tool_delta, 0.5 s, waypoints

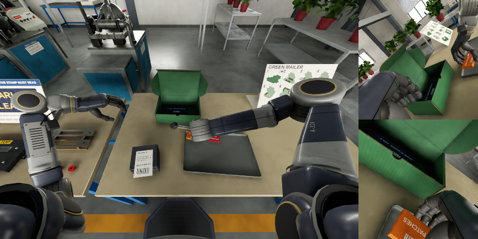R 80 540 346, 0 100 0, 19 0 98, 45, tips 16 16 124, 21 76 125, 4 75 125, -13 74 121, -27 71 109. L -270 385 351, 37 91 21, -78 42 -45, 49, tips 15 -15 125, 21 -79 125, 4 -79 125, -13 -79 121, -27 -82 109. Base. Head 0 50. Camera 1377, 0 77 64, 100 0 0

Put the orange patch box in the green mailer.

R532535439498500497485t499518497i500491499m500494499r501497500l500500500 L501500500500500500499t500500500i500500500m500500500r500500500l500500500 E500500
